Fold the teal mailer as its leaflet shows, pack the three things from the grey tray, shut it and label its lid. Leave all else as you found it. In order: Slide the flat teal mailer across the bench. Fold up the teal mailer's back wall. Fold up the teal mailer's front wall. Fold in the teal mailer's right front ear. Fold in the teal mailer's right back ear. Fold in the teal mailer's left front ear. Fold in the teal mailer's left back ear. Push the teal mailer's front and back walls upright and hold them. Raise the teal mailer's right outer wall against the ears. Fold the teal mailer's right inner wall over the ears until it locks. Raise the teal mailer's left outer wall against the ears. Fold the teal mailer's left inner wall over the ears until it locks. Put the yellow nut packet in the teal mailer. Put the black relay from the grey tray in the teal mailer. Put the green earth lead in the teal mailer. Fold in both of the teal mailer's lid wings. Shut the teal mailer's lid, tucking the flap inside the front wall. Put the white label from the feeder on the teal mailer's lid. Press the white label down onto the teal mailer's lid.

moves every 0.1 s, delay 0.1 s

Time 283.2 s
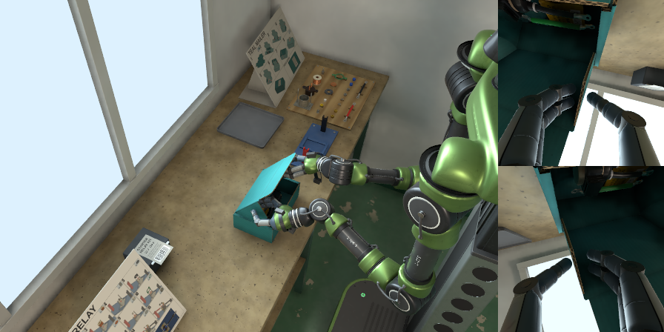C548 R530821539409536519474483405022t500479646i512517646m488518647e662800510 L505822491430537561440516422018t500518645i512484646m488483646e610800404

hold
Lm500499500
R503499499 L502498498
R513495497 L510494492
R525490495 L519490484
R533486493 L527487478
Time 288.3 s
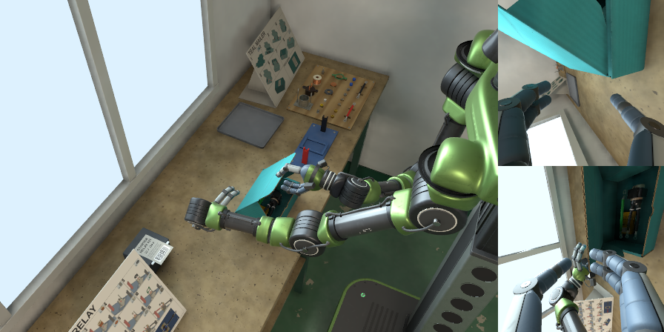C548 R526788496426554539548584475027t500478646i512521647m488521647e649800507 L480825501547542577462589475088t500553646i512448647m488448647e541772433

R496508503501500502500 L508505508
R491516505501500503500 L516509515
R487523508502500504500 L522513521
R487522508502500505500t500505500i500495500m500495500 L523513523
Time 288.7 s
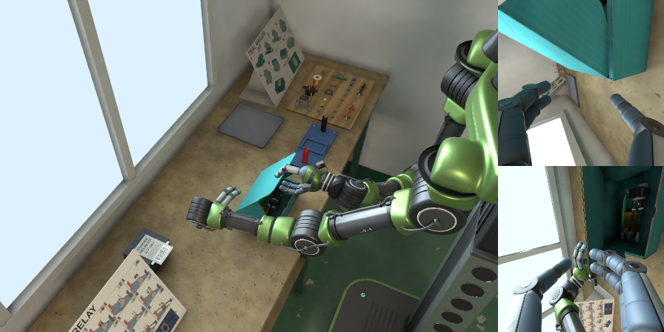C548 R525791497425553540547585476027t500478646i512521647m488521647e649800508 L482827503547542577462589475088t500553646i512448647m488448647e542773434

R492516506i500494500 L523513524
Rt500506500i500494500m500494500 L522512522
Rt500506500i500494500m500494500 L516508515
R501499500t500506500i500494500m500494500
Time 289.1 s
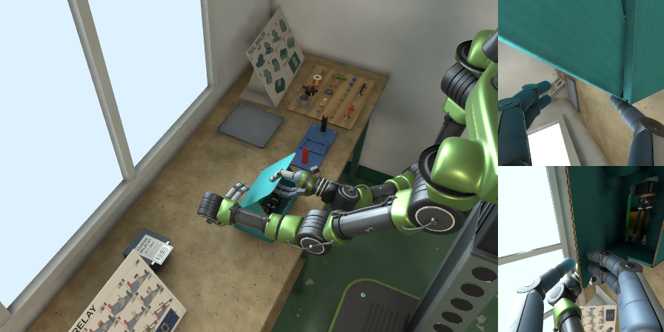C548 R521797499422549540543587477017t500482646i512516647m488516647e649800508 L489832511547542577462589475088t500553646i512448647m488448647e547777437

Rt500506500i500494500m500494500
Rt500506500i500494500m500494500
Rt500506500i500493500m500494500
Rt500501499i500498499m500498499
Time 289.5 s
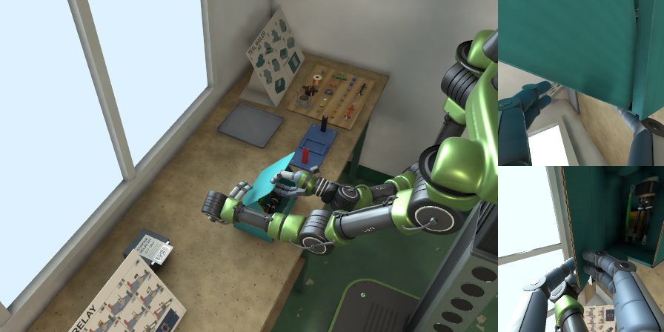C548 R521797499422549540543587478004t500489646i512510647m488510647e649800508 L491833513547542577462589475088t500553646i512448647m488448647e549778438

R501500500t500509495i500493496m500493496
Rt500517490i500487493m500487493
Rt500522487i500483491m500483491
R502499500501500501500t500521489m500484493
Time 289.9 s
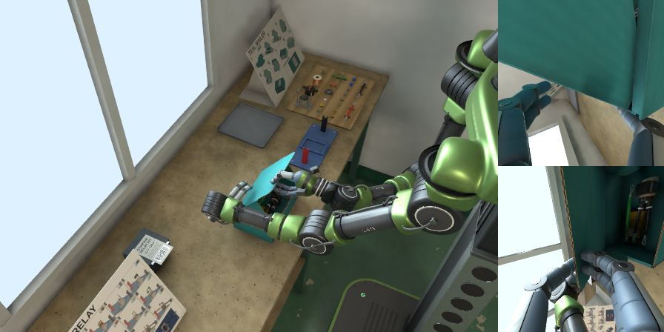C548 R521797499423549540543587477000t500491645i512508647m488508646e649800508 L491833513547542577462589475088t500553646i512448647m488448647e549778438

R504502499503500506500t500520489
R507506497506500513500
R509509496509500517500
R510510496510500519500
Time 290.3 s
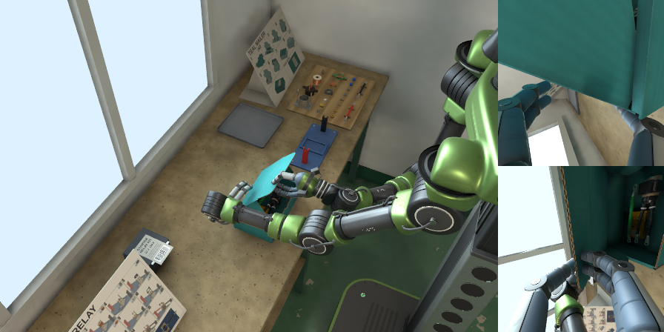C548 R521798498420543542538590480000t500491644i512507646m488508646e650800508 L491833513547542577462589475088t500553646i512448647m488448647e549778437

R510513496510500519500
R511517495510500519500
R511522494509500517500
R510525495507500514500
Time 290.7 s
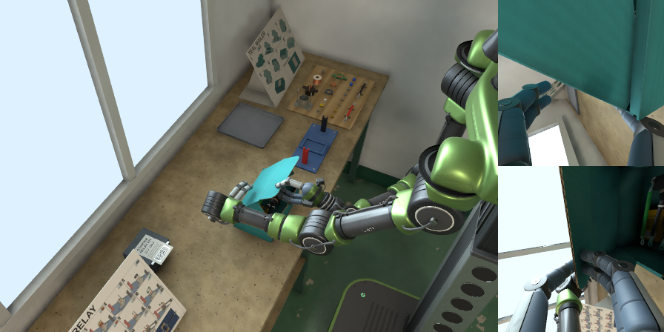C548 R524801497413519546517598491000t500491645i512507646m488507646e652800509 L491833513547542577462589475089t500553646i512448647m488448647e549777438

R507528497504500509500
R504530499502500504500i500486494
R500531501500500500500i500488495m500488494
R497530503499500498500 Lt500498500
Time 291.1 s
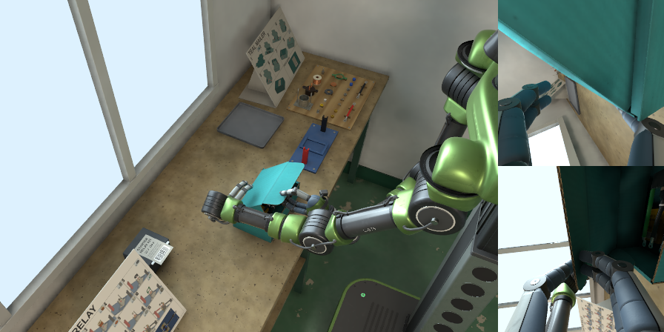C548 R528809495411504546504600498000t500490645i512505645m488505645e651800508 L491833513547542577461589475090t500555645i512448647m488448647e548777438

R496521504
R497511503499501498500 Lt500497500
Rt500519491i500486493m500486493
hold
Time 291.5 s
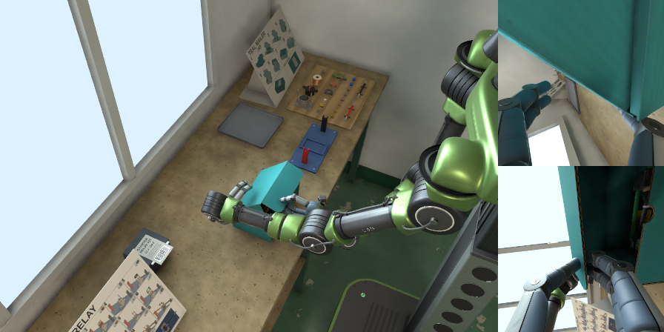C548 R527817495411506546505600497000t500493643i512507646m488507646e648800507 L491833513547542577461589475089t500554645i512448647m488448647e548777438

hold
R498503502500501500500
R497505503501501501500
R497507503501501501500
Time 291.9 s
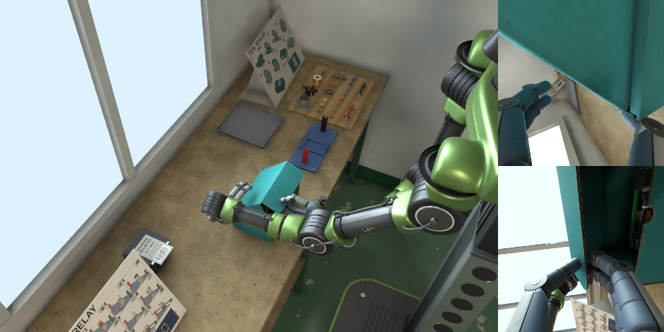C548 R527817495411506546505600497000t500493643i512507646m488507646e648800507 L491833513547542577461589475089t500554645i512448647m488448647e548777438

R497507503501501501500t500513494i500488495m500488495 Lt500498501
R498507503499501498500t500504498i500496498m500496498
R498505502497501495500t500499500i500500499m500501500
R499504502496501492500t500498500i500502499m500502499
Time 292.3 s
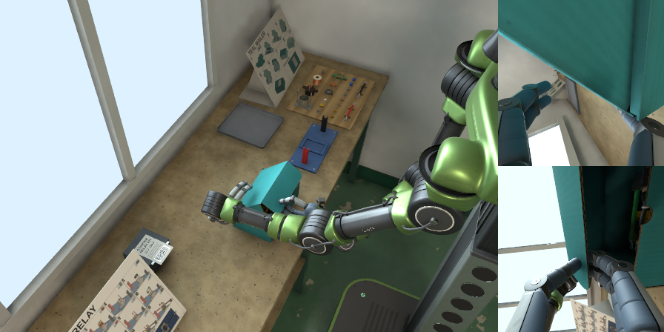C548 R527819496412504547503600498000t500493643i512508647m488508646e646800506 L491833513547542577461589475089t500554646i512448647m488448647e548777438

R500503501495500491500t500497500i500503499m500503499 Lt500498500
R501502501495500490500t500497500
R501503501495500490500i500502500m500502500 L503500499500500500500
R501505501494500489500t500499500 L504500499502502504500
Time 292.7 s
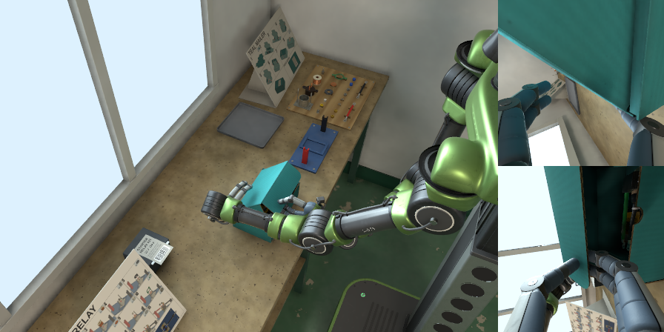C548 R526821496412514546512599493005t500489643i512511646m488511646e648800507 L491833513547542577461589475089t500553646i512448647m488448647e548777438

R501507500494500488500 L506501498505505507500
R501509500493500487500 L508502497506506510500
R501510500493500487500t500501500 L508502496507507510500
R499511501493500487500 L507502497505505509500t500498500
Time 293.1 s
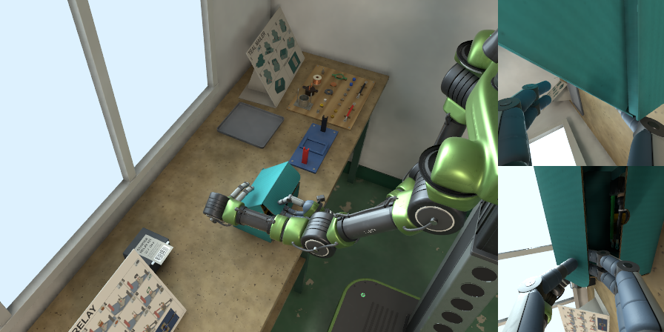C548 R527823495415528545525596487010t500486643i512513647m488513647e651800508 L492833512548542577454587481088t500553646i512448647m488448647e551780436

R498513502493500487500t500496502 L505502498504504506500
R497514503493500487500t500500501i500494498m500494498 L504502499503502504500
R496514503494500488500t500505499i500490496m500490496 L503501499502502502500t500498500
R497512502495500490500 L504501498502502503500
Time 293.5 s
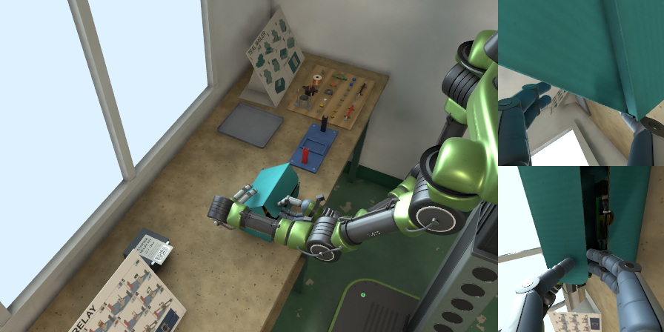C548 R527827495420543542538591480017t500482645i512515647m488515647e652800509 L493834511548543577445583489088t500553646i512448647m488448647e554782435

R498512501496500493500t500503499i500497499m500497499 L504500498502502503500
R499512502497500495500t500498502i500506502m500505502 L504501498503502504500
R498512502498500495500t500496503i500506502m500506502 L504501498503502504500
Rt500496503 Lt500499500
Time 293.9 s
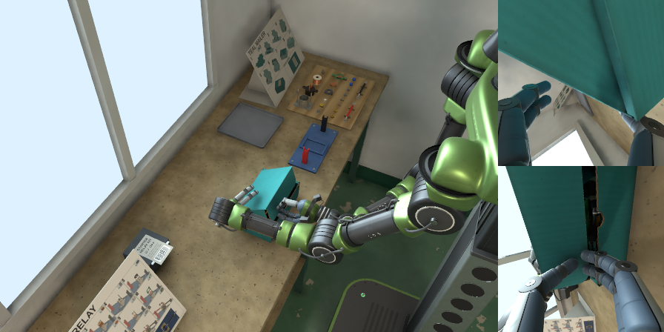C548 R526831496424551540545586476006t500487643i512510645m488510645e651800509 L494834511548543577441580492088t500553645i512448647m488448647e555784434

hold
R500501501499500499500t500497502
hold
Rt500498501 Lt500501500
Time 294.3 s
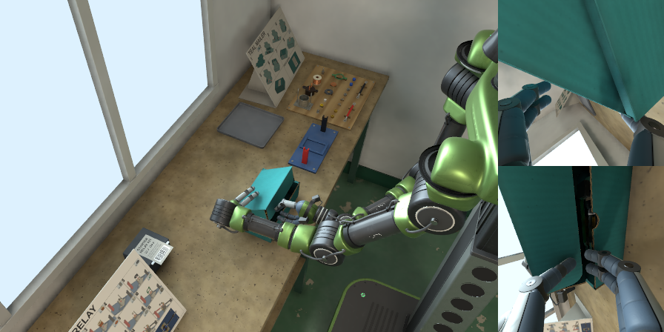C548 R526833496426554540548584475013t500484646i512514646m488514646e651800508 L494834511548542577439579495088t500552645i512448647m488448647e556784433

R500501501 Lt500501500
R499503501 L503500499500501501500
R498506501t500499500 L503501499501502502500
R497508502 L503501499502502503500
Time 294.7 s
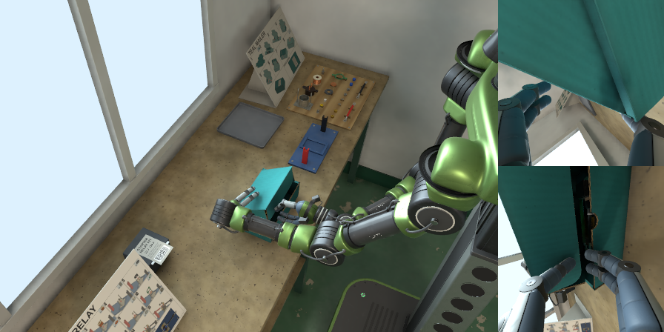C548 R526834496426554539548584475014t500483646i512514646m488514646e651800508 L494834511548543577438578495089t500553645i512448647m488448647e556784433

R497509502 L503501498502502503500
R498509502t500499500i500503501 L503502498503503504500t500499500
R499509501499500498500i500505502m500505502 L504503497504503506500
R500509500i500508503m500507503 L504504497505504507500
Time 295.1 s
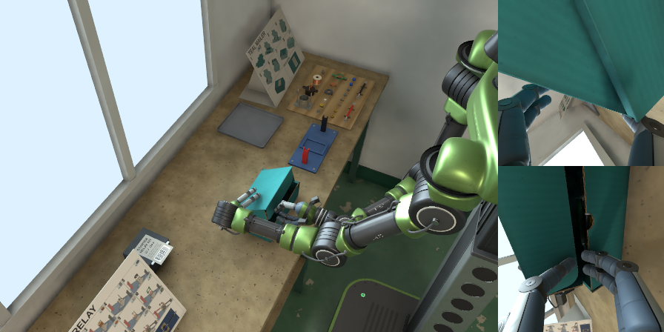C548 R525835496425554539547584475008t500484646i512509644m488509644e650800508 L495834510548542577434575500089t500554645i512448647m488448647e557785432

R501509500t500499501i500510504m500509504 L504504496505504508500
R502509500499500498500i500513505m500512505 L504504496504504507500
R503509499498500497500t500498501i500516506m500515506 L504503497503504506500
R504509499498500496500t500497501i500518506m500518506 L503503497502503504500i500502500
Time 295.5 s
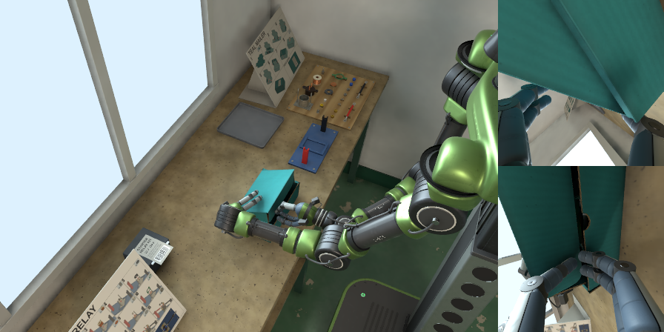C548 R526837496426555539548584474002t500486645i512505643m488505643e650800508 L496835509548542577428570506089t500553645i512447647m488448647e560787431

R504509499498500496500t500496501i500521507m500520507 L502502497502503504500
Ri500522507m500521507 L502503497503503505500
Ri500506502m500506502 L501503498504503506500
Rt500497501i500494498m500494498 L501503497504504507500i500503500
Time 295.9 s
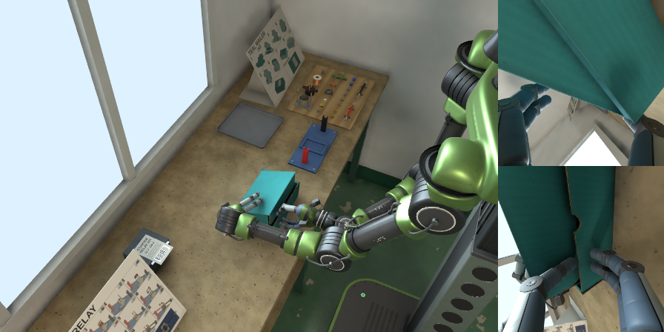C548 R527839496428558538551581472022t500485645i512524650m488524650e650800508 L496836509548542577426566511089t500553645i512446646m488448647e561788430

Rt500496501i500491497m500491497 L502503497504504508500
Ri500493498 L502503497503503506500i500505500
L502502498502502504500i500505500
R500499500t500495501 L501502498i500505500
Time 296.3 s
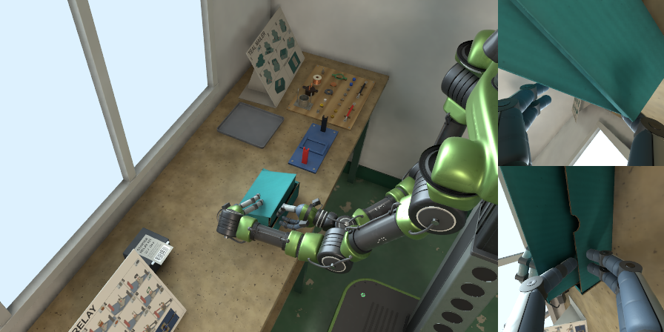C548 R527839496428558538552581472013t500486645i512516647m488516647e650800508 L496836509548542577422560516089t500553645i512446646m488448647e562788429

Li500506500
Li500506501
Li500507501
Rt500495502 L502502498501502503500
L502503497503503505500i500508501
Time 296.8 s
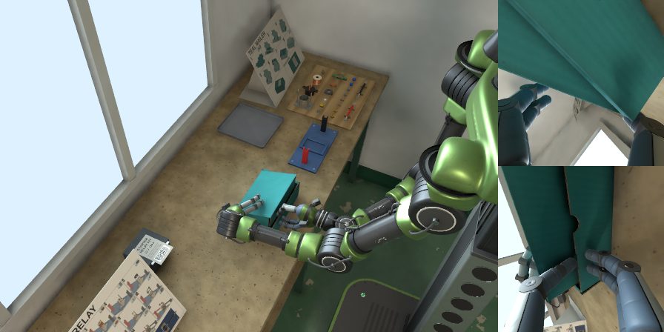C548 R527839495428559538552581472013t500485645i512515647m488515647e650800508 L496836508548542577421560516089t500553645i512446646m488448647e562788429

Rt500495502 L503505496504504507500
R501498499 L503505496504504507500
R515496492 L502504497503503506500i500506500
R530493484t500494502 L502503498
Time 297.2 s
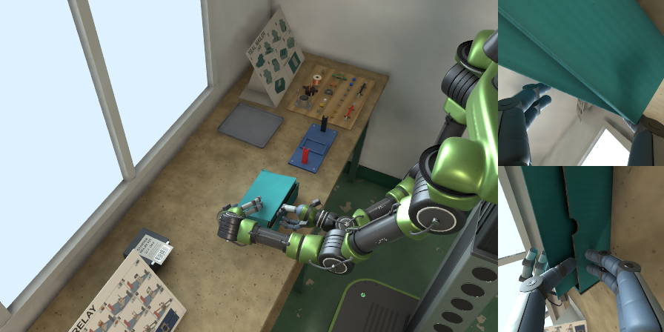C548 R528839495428559538552581472013t500485645i512515647m488515647e651800508 L496837508548542577419554522088t500553645i512449647m488448647e562789428

R530494485 L502503498502502504500
R519496491t500501500 L502502498503503506500i500504500
Rt500504499 L502503497504504507500i500503500
L502504497504504507500
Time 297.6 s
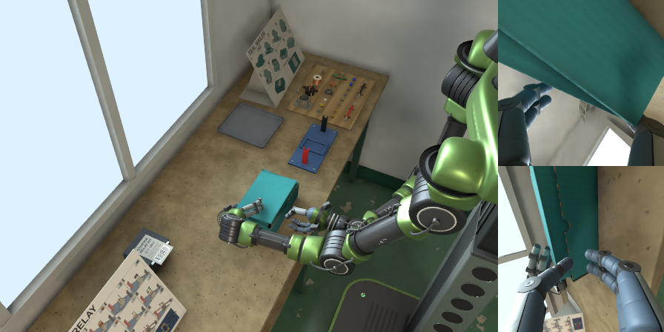C548 R536838491428558538552581472017t500481647i512515647m488515647e655800511 L497838507548542577417549525087t500553645i512450647m488448647e563789428

L502506497503503505500i500502500
Rt500501499 L502509498i500501500
L501511498
L501511499i500500501
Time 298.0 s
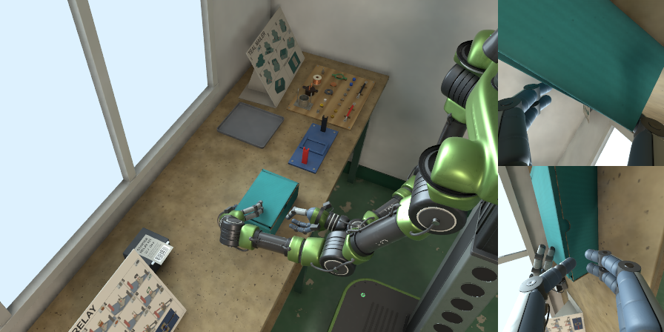C548 R536838491428559538552581472014t500484646i512515647m488515647e655800511 L497840507549542577415545529087t500553645i512450647m488448647e563789427

L501508499i500500501
L501502499i500500501
L500490500i500501500
L497476500
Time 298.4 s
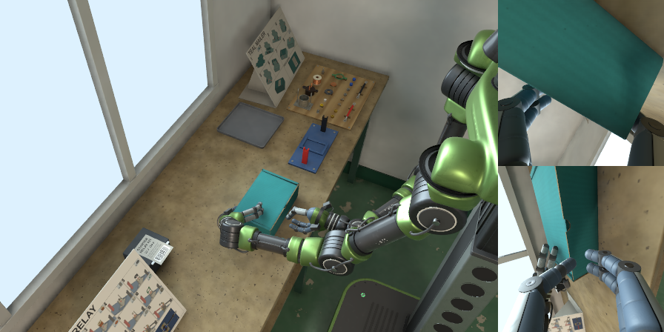C548 R536838491428559538552581472014t500484645i512515647m488515647e655800511 L496842507549542577416545529088t500553645i512448647m488448647e562789428

L490469491
L483471477i500499499
L479475466
L478478464
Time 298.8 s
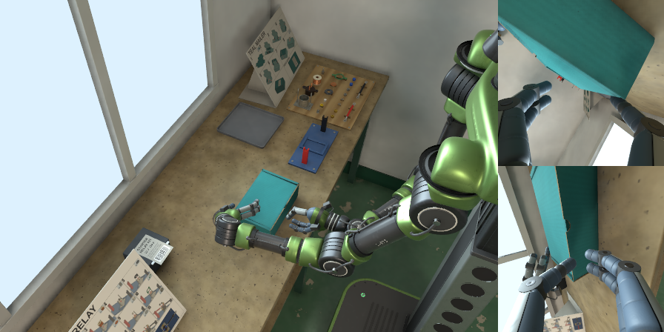C548 R536838491428559538552581472014t500484645i512515647m488515647e655800511 L492833502548542577415544529088t500553645i512449647m488448647e562789426

L484484473i500499500
hold
L499497496
hold
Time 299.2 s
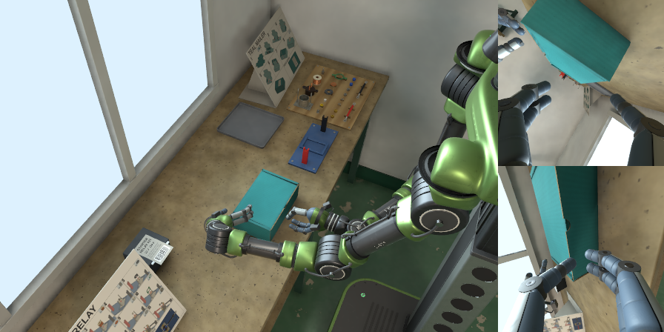C548 R536838491428559538552581472014t500484645i512515647m488515647e655800511 L487828494548542577415544529088t500553645i512448646m488448647e558788423

hold
hold
hold
R497496503493504499500t500492500i500507500m500507500 L495500495501493497500t500492500i500508500m500508500
R494491507487508498500t500484500i500516500m500515500 L490501490503486493500t500488500i500513500m500512500
